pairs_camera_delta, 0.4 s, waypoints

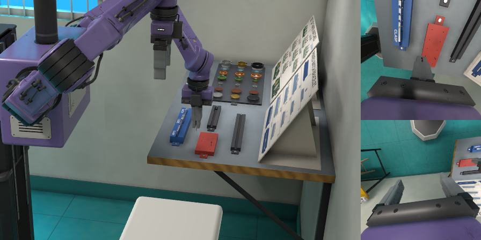R -44 -129 1469, -4 91 41, 8 -40 91, 94. L 51 10 1921, -3 92 40, 99 9 -13, 2. Base. Camera 868, 3 -91 -40

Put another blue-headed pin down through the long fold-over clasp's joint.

R: position x=+0 y=+0 z=+0 rotation rx=-0.1 ry=+0.1 rz=+0.0 | L: position x=-52 y=-22 z=+56 rotation rx=+0.3 ry=-0.2 rz=+0.3 grip=-2 | base forward=+0 left=+0 turn_left=+0.0
